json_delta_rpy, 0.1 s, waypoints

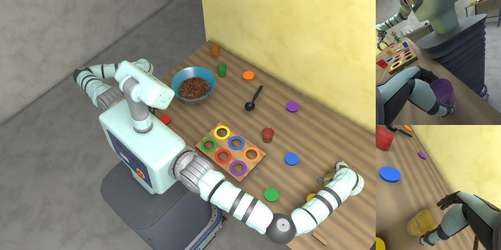R 464 -560 98, 0 0 -100, 94 35 0, 70, tips 13 -2 105, 18 80 105, 4 81 105. L 223 309 47, -37 5 -93, 13 99 0, 47, tips 13 -6 105, 18 -67 105, 4 -66 105. Base. Camera -177 -607 1292, 30 46 -83, 70 -70 -13

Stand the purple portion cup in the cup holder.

{"right": {"position": {"x": -0.5, "y": -0.5, "z": -0.2}, "thumb": {"thumb_x": 0.1, "thumb_y": -0.4, "thumb_z": -0.4}, "index": {"index_x": 0.0, "index_y": -0.1, "index_z": -0.4}, "middle": {"middle_x": -0.1, "middle_y": 0.4, "middle_z": 0.0}}, "left": {"position": {"x": 0.0, "y": 0.6, "z": 0.8}, "grip": 0.53, "thumb": {"thumb_x": 0.0, "thumb_y": -4.1, "thumb_z": 0.0}, "index": {"index_x": -0.1, "index_y": 2.6, "index_z": 0.0}, "middle": {"middle_x": 0.0, "middle_y": -0.5, "middle_z": -0.5}}, "base": {"forward": 0.5, "left": 0.5, "turn_left": 0.0}}
